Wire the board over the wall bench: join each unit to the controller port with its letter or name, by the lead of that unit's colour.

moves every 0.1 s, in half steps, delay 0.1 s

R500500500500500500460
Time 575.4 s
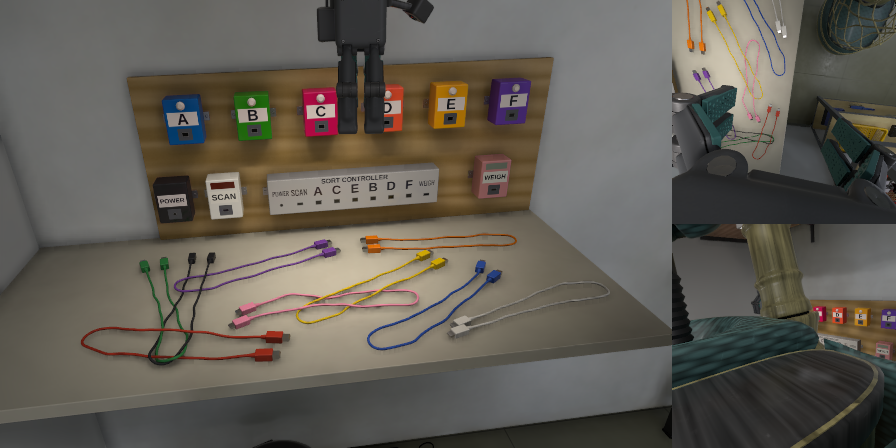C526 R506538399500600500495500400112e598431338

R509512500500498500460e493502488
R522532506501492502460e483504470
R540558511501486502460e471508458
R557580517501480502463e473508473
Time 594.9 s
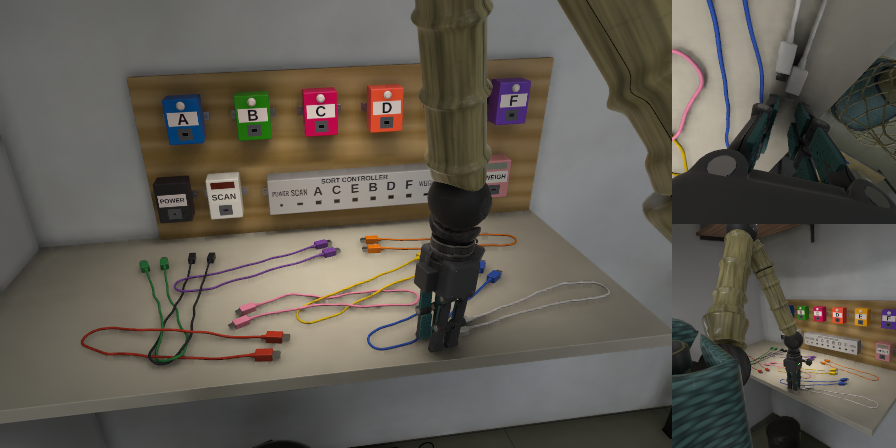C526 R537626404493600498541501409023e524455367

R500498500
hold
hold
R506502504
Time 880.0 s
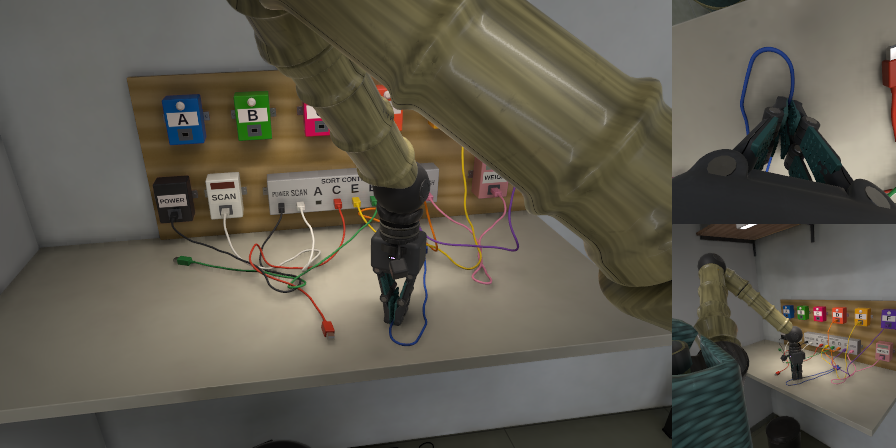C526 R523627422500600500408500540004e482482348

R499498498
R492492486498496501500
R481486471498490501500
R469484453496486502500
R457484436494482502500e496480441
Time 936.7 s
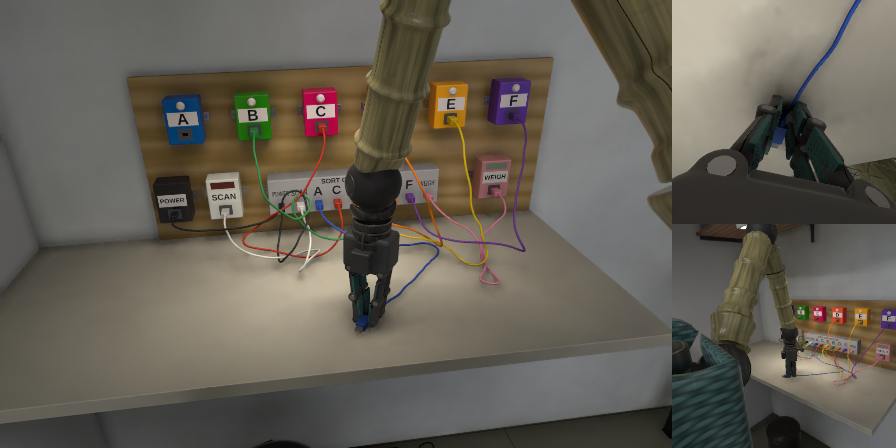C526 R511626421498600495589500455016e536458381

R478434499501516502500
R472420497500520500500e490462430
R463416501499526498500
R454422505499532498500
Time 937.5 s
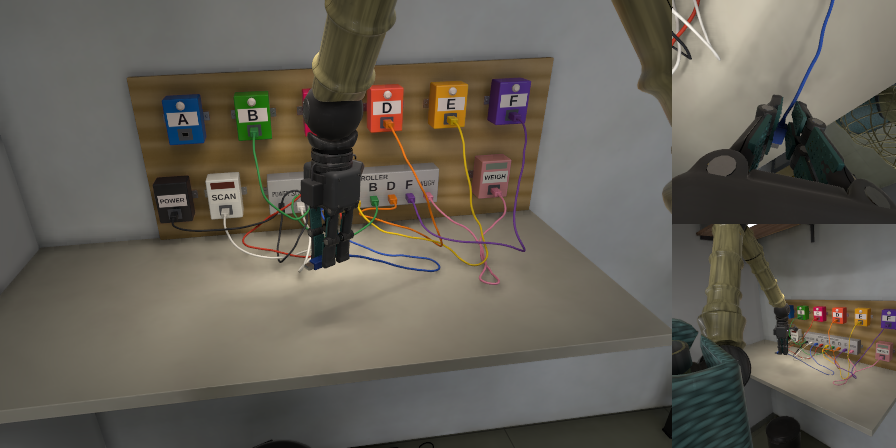C526 R491595424495600496556500417016e524447351

R431444517501552502500e436512438
R431444517501552502500e438516442
R431444517500552500500
R431446517500552500500
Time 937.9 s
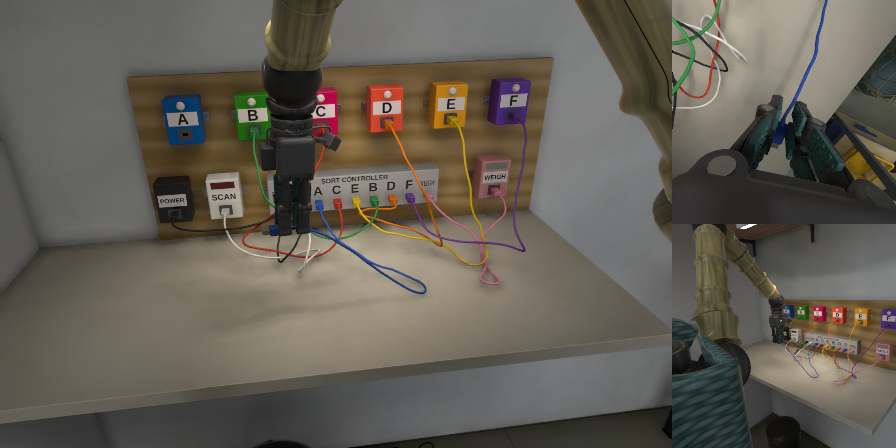C526 R477584427494600499524500403016e514450341

R430444515500552500500
R432444514501552502500
R433444516501554502500e444536461
R432446519500554500500
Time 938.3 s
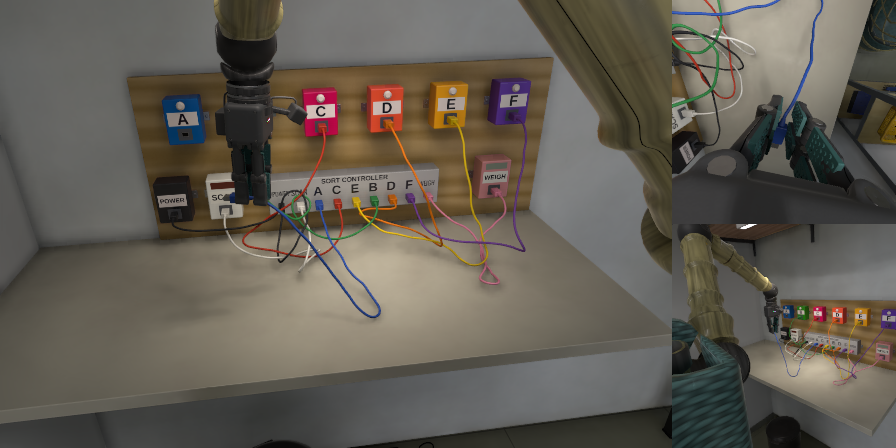C526 R462572431494600501484500401016e502456331

R428456535500558500500
R430470559500566500500
R431482578501572502500e436578539
R429490587501576502500e438586553
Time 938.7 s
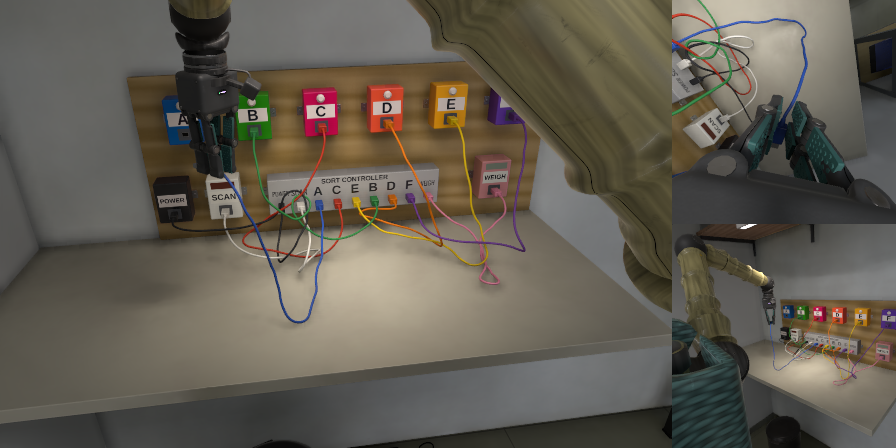C526 R446563440496600503441500419016e489467329

R425490589501578502500e446588567
R427488588501580502500e460588578
R436492589501572502500e475584587
R447500588501558502500e488578594
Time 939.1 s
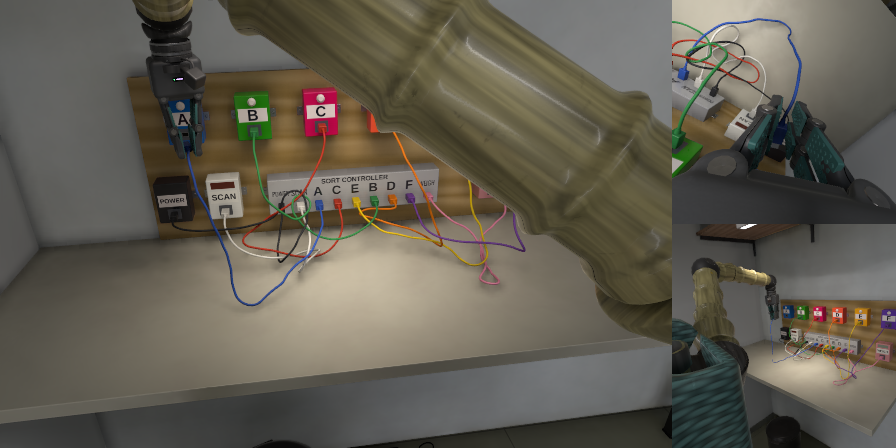C526 R430561459499600505406501465016e477486342

R465508576502536504500e500560585
R484514559502516504500
R496506537
R501500517
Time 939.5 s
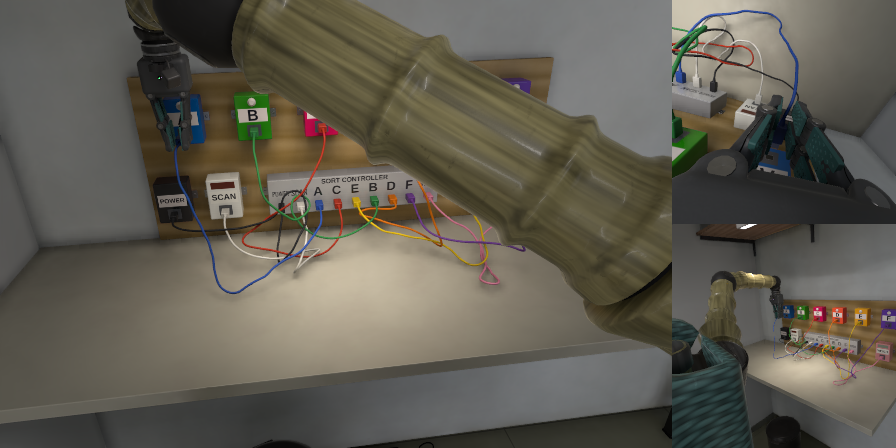C526 R423563473499600505401500487016e476500360

hold
hold
R503498501
hold
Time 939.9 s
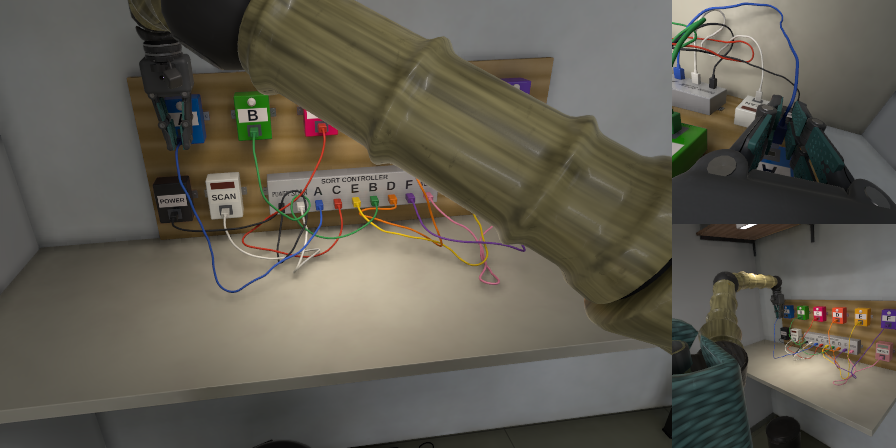C526 R423563475499600506401500487016e477501363

R502498499
hold
hold
hold
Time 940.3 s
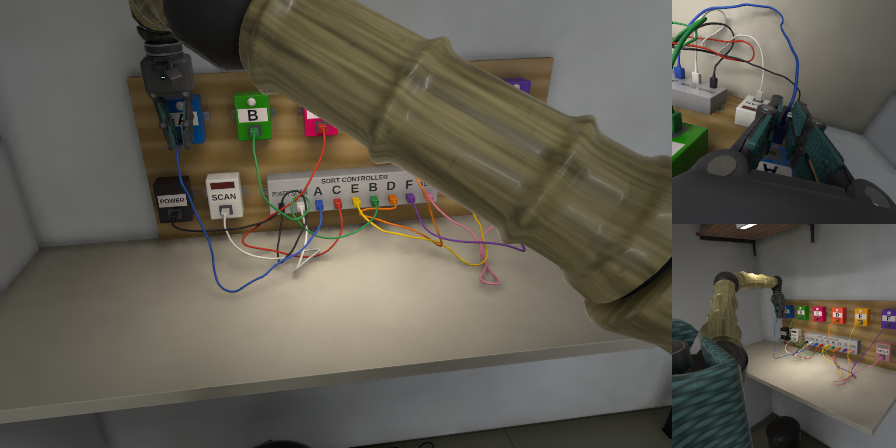C526 R423563475499600506401500487016e477501363

hold
R500498500
R499498503499502498500
R499498507
R498498510
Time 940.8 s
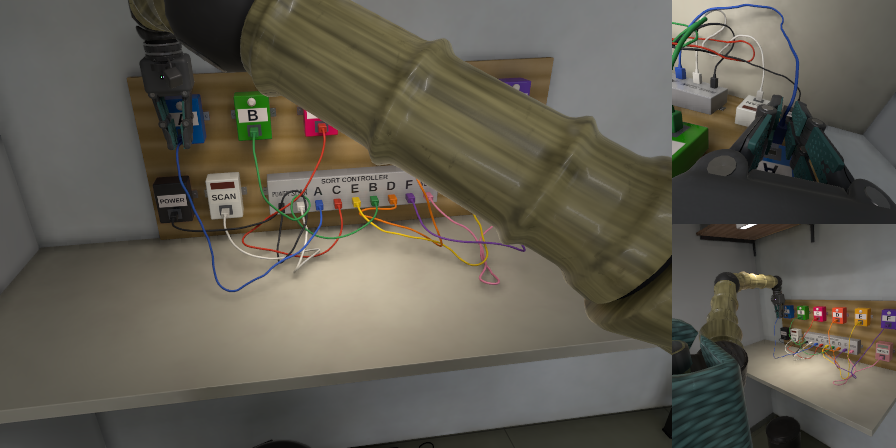C526 R423563475500600505401500487016e477502364

R498498512498500501500
R500498509
R501498506
R503498503
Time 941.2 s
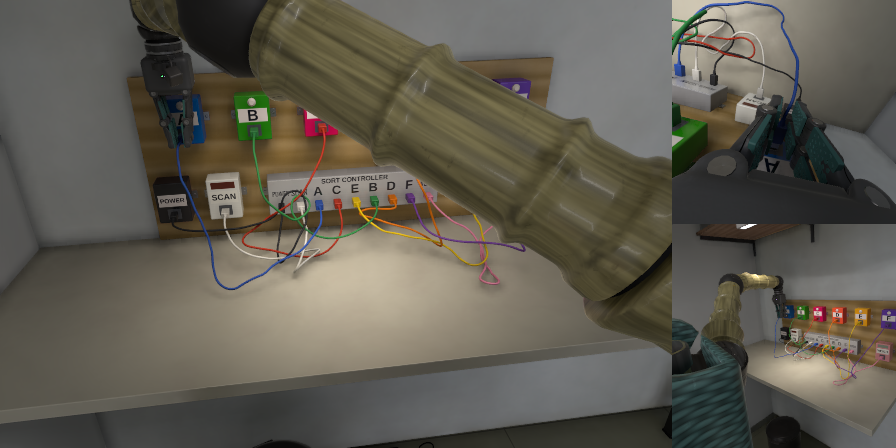C526 R422563478500600504401500487016e478504368

R503496501
R500494500
R498496501
R498500501
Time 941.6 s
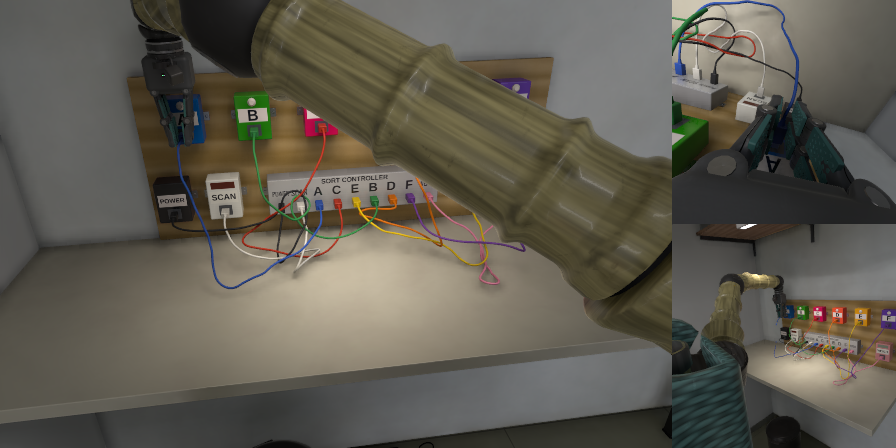C526 R422563479500600505401500487016e478504369

hold
R502500499
hold
R503500501
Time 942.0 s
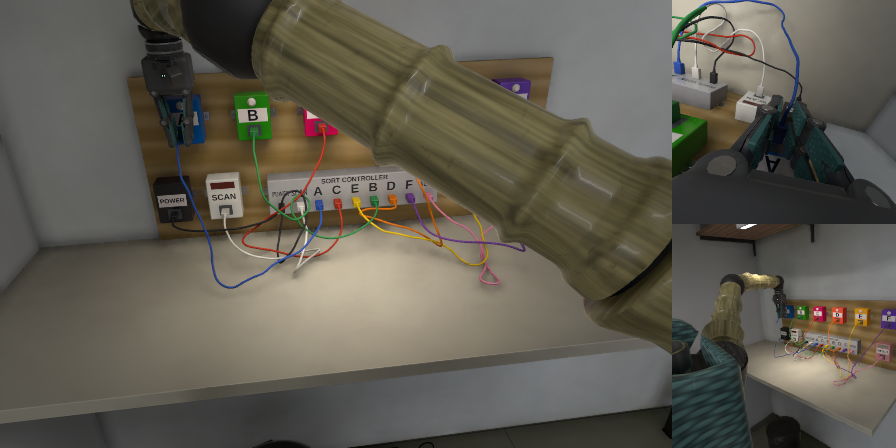C526 R422563479499600505401500487016e479504369

R501498502
R499498507
R498498510
R497498512
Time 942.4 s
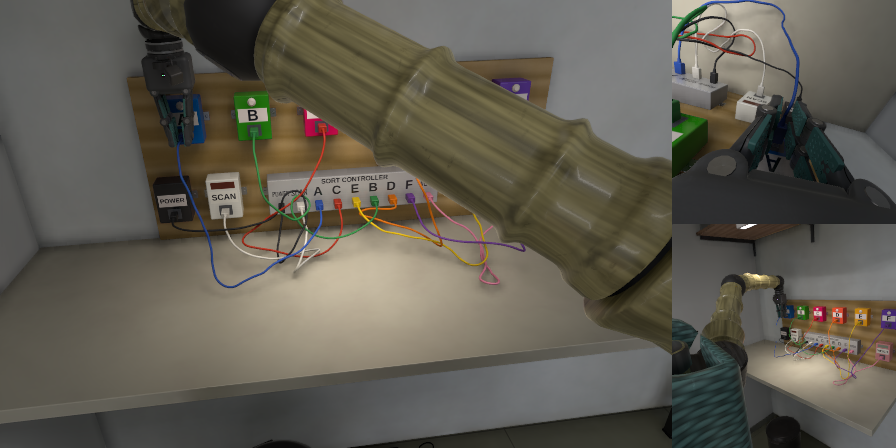C526 R422563480500600504401500487016e479505371

R497498514
R498498516
R500500500503500501500
hold
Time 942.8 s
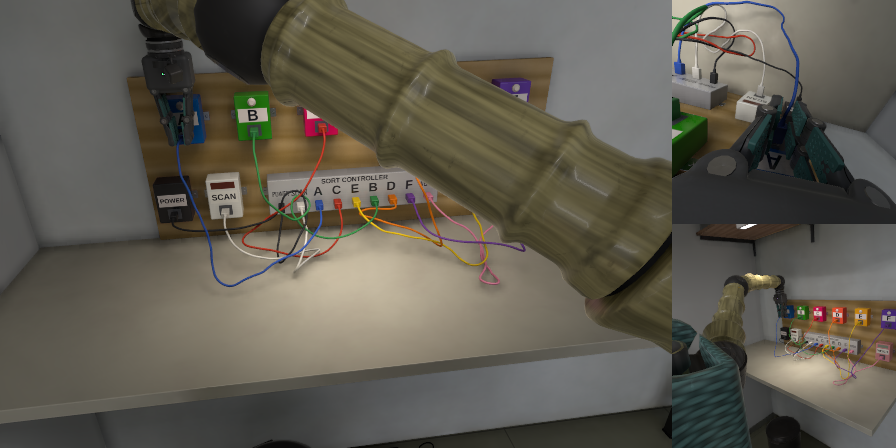C526 R422563480500600502401500488016e480506374

hold
hold
hold
hold
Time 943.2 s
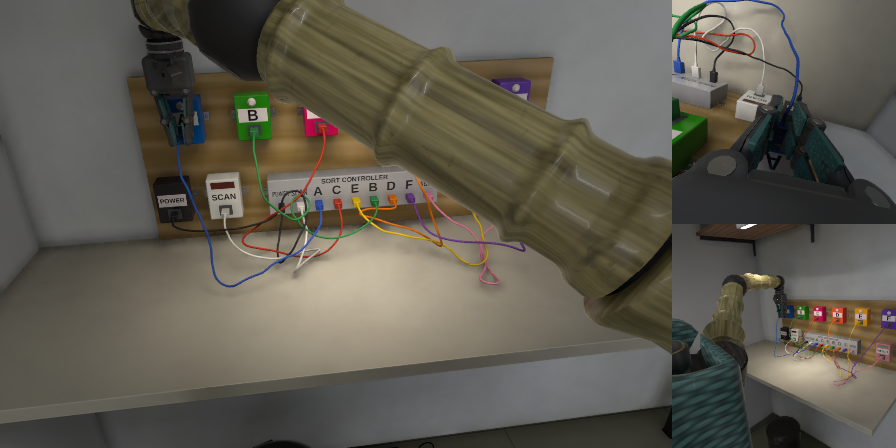C526 R422563480500600504401500488016e479505372

R502498499
R501498497
hold
R501498497502500499500
hold
R501498497500500500500
hold
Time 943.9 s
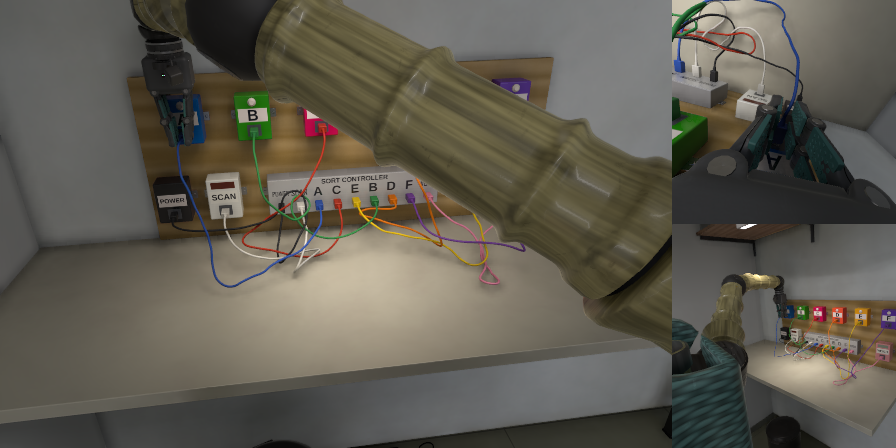C526 R422563480500600505401500488016e479505371

hold
R501496502
R499496507501500502500
R498496512
R498498516
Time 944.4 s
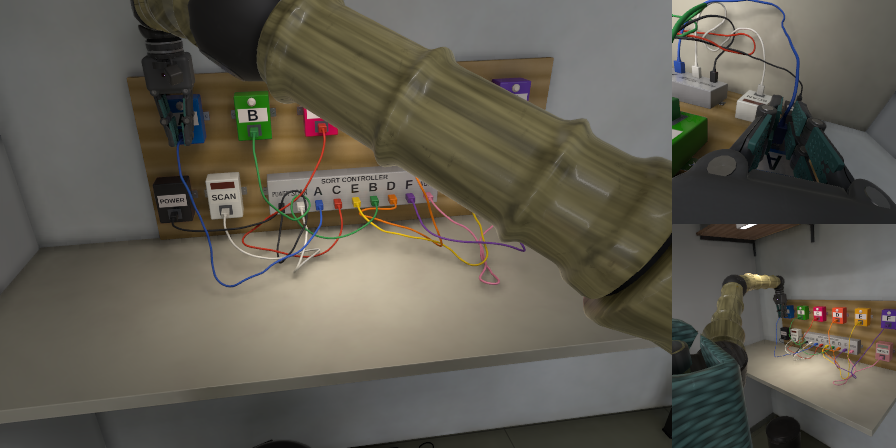C526 R422563480500600504401500488016e480505372

R498498520505498502500
R496498526
R495498528
R495498533510498502500
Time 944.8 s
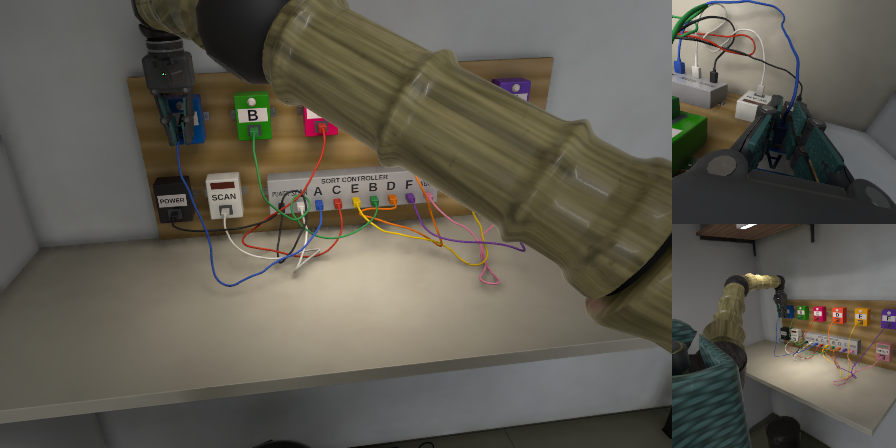C526 R422563481500600502401500488016e481507375

hold
R497500519
R499500503505500502500
R500500491503500501500
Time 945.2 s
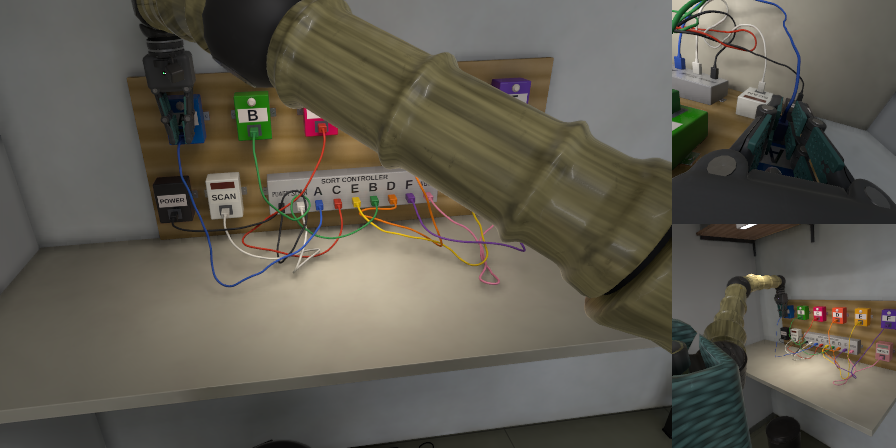C526 R422563483500600504401500487016e481508376

R502498488
hold
R502498490497500499500
R502498488
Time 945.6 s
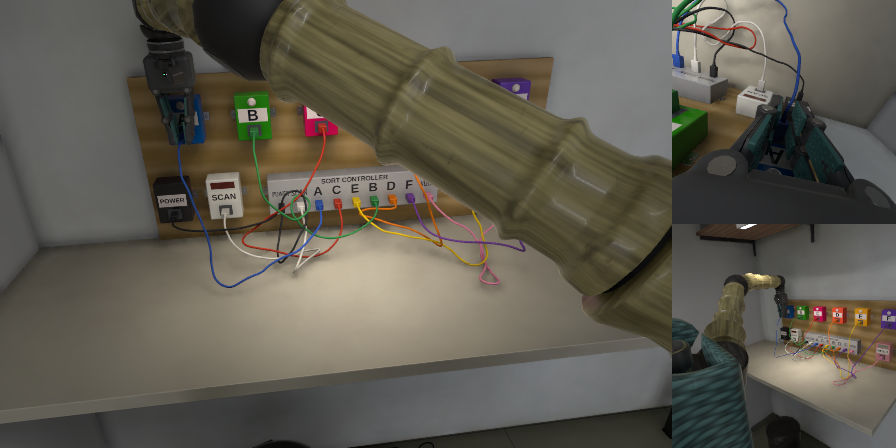C526 R422563482499600506401500487016e480505373

hold
R500496496500500500500
hold
hold
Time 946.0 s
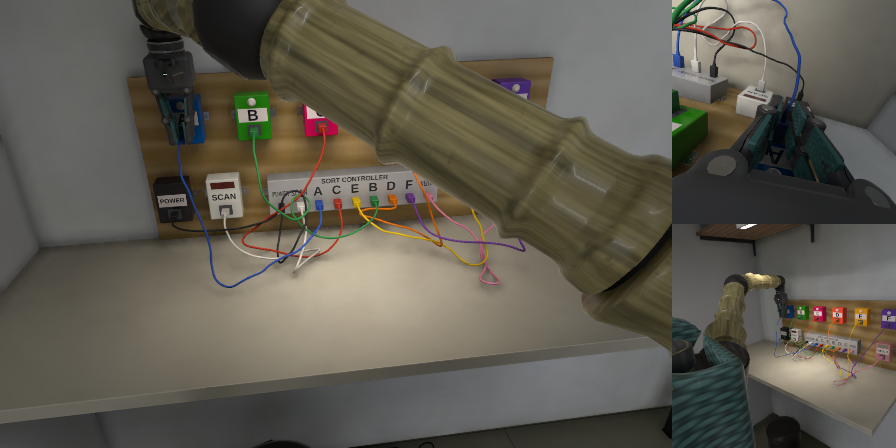C526 R422563482499600506401500487016e480505372

hold
R501498497500500500500
hold
hold
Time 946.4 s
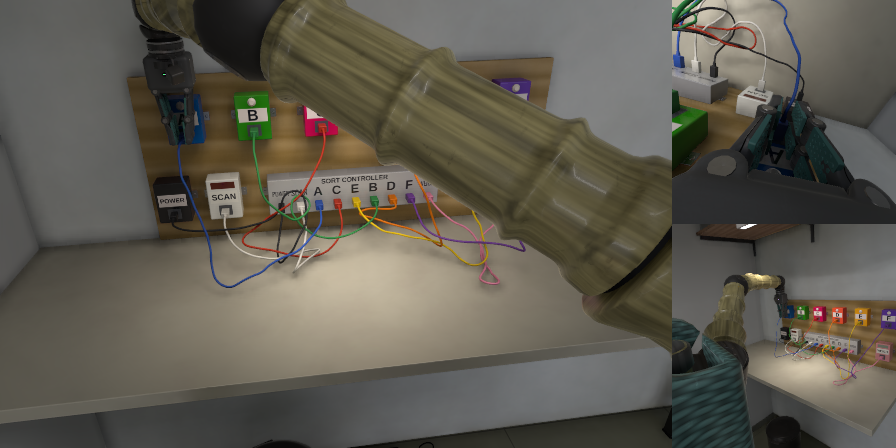C526 R422563482499600506401500487016e480505373

hold
R502498499
hold
hold
hold
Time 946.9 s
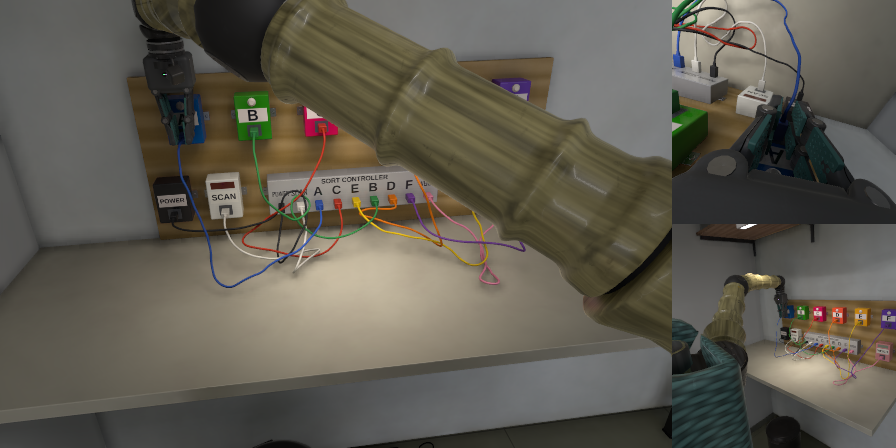C526 R422563482499600506401500487016e480506373

hold
R499498498500500500526
hold
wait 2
R501498497
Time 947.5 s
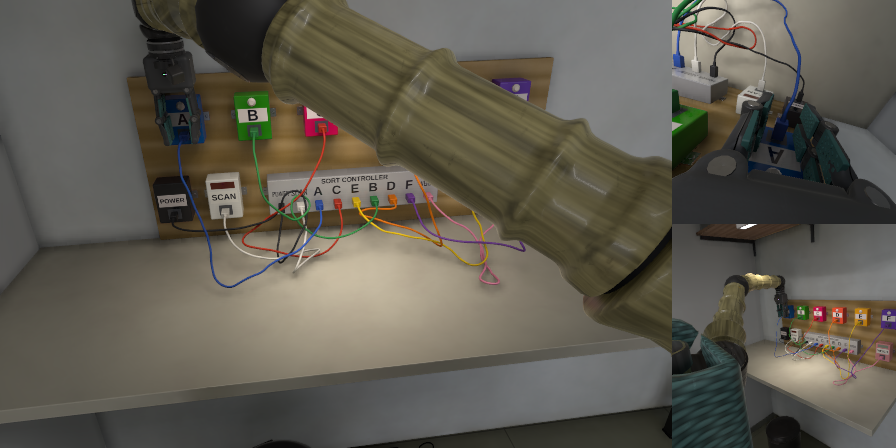C526 R422563483499600506401500487042e480506374

hold
R501490493
R503474481498500501500
R504460463
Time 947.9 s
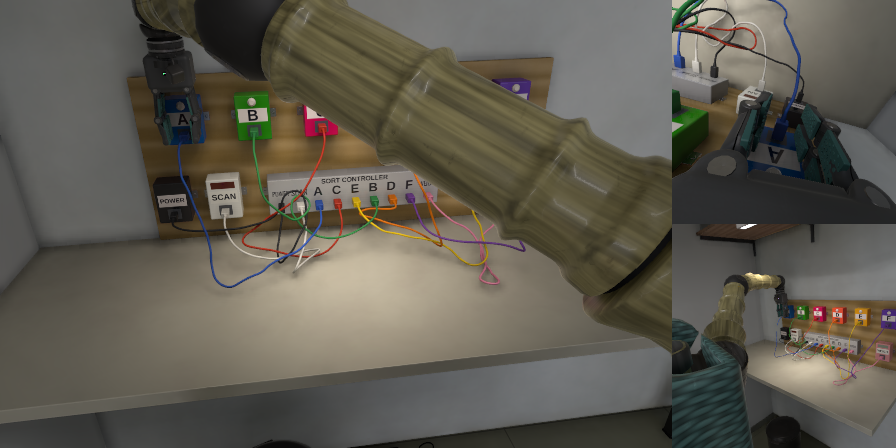C526 R422562482499600505401500487042e480505373

R508454442
R511464419
R511478399e477448392
R511492390499500498500e477456386
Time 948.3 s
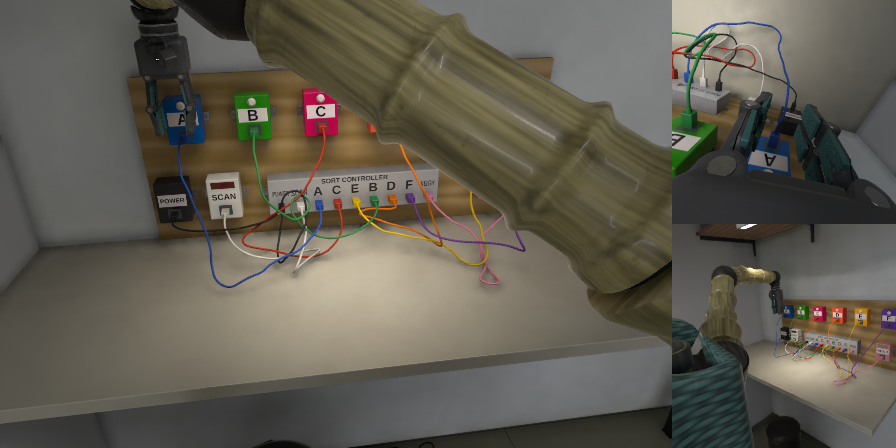C526 R423555468498600505401499487042e479495360

R513498390e483460385
R516500395e490464391
R514498400e495470398
R510496413e498476416
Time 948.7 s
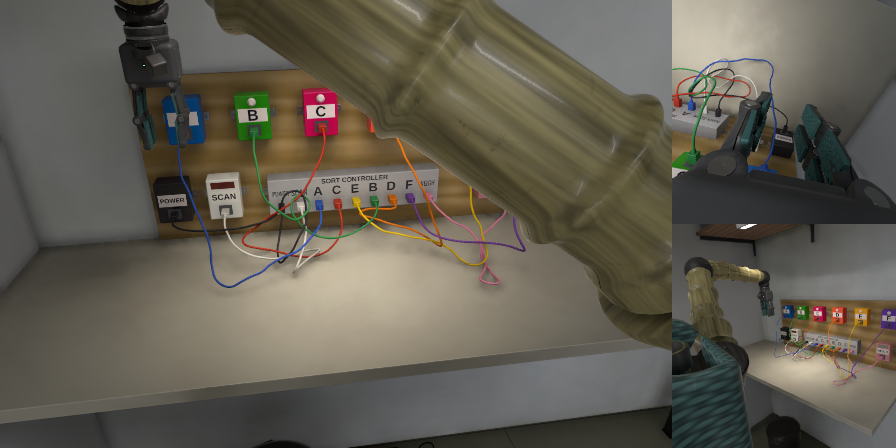C526 R427554446499600505401499487042e476485335

R507498436e500484439
R506502463e500494465
R503502486
hold
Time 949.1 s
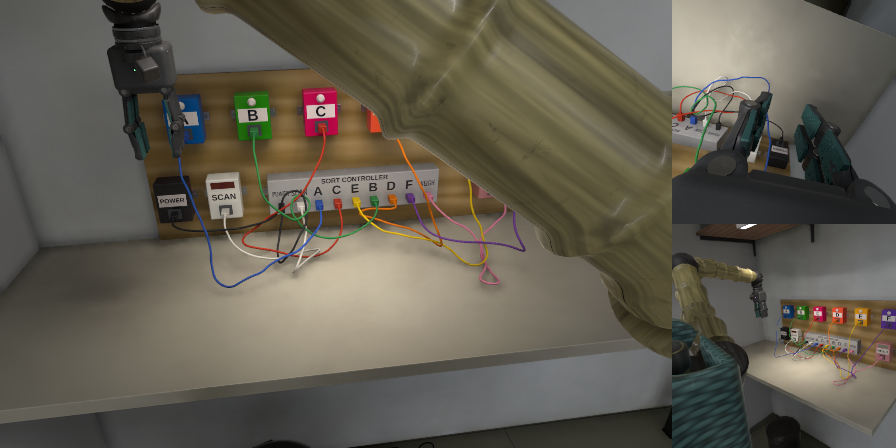C526 R428554434499600505401500487042e476481321

hold
hold
hold
hold
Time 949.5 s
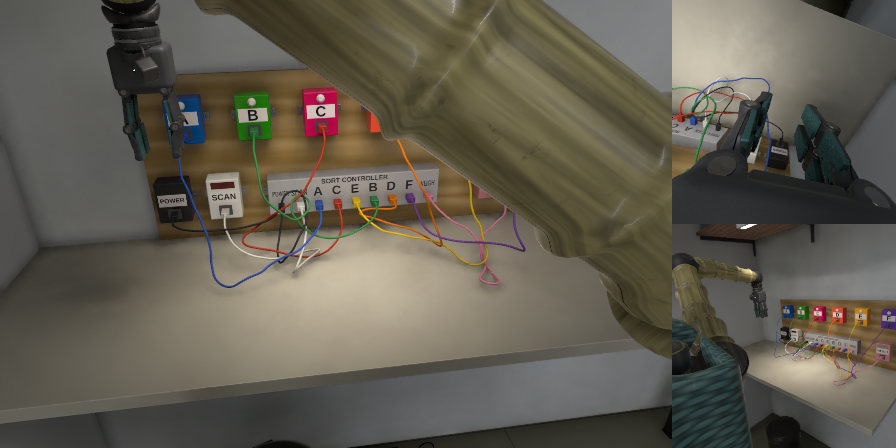C526 R428554434499600504401500487042e476481321

hold
hold
hold
hold
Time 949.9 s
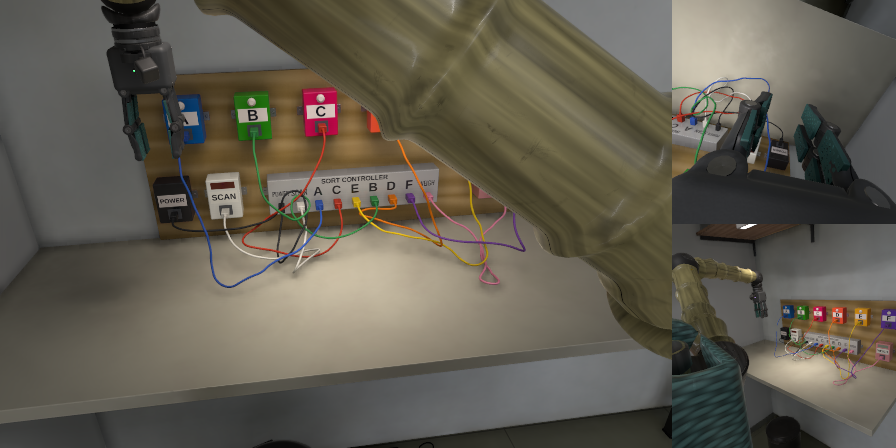C526 R428554434499600504401500487042e476481321

done
